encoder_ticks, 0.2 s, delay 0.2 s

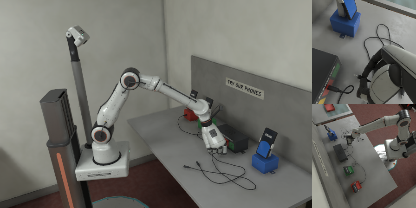R joints 4 27 97 -30 45 79, 722 -48 839, 19 41 -89, 26 -90 -35, 0, tips 25 53 154, 26 78 156, 9 64 89, -14 61 79, -31 60 72. Torso joints 419. Base. Camera 348 -1333 1697, 2 92 -38, 100 -5 -7
2091,2352,3147,1710,2561,2947,0,25,53,154,26,78,156,9,64,89,-14,61,79,-31,60,72,419,0,0,2048

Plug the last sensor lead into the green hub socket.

2064,2462,2961,1660,2751,2839,0,27,73,144,30,59,145,9,64,89,-14,61,79,-31,60,72,419,0,0,2048
